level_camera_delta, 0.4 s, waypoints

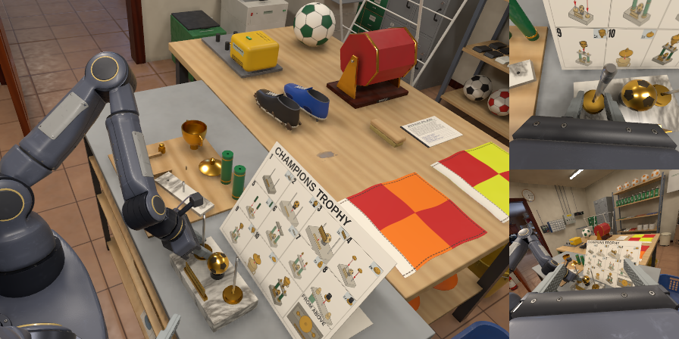R 1 519 254, 31 7 95, 94 12 -32, 110. L -45 816 645, 55 80 25, 42 0 -91, 38. Base. Camera 876, 7 65 76, 99 -10 0

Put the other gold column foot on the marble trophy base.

R500500500500500500500 L499504500500500500462 B500500500
